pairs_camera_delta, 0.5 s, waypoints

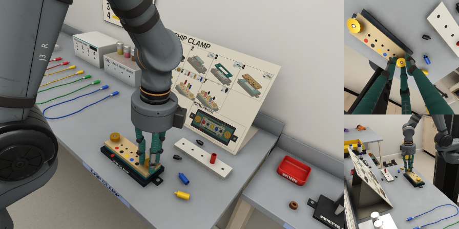R -57 124 601, -10 82 57, 73 -33 60, 29. Base. Camera 502, 10 -81 -57

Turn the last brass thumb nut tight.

position x=+1 y=+0 z=+1 rotation rx=-6.9 ry=+54.2 rz=+38.0 grip=-8 | base forward=+0 left=+0 turn_left=+0.0
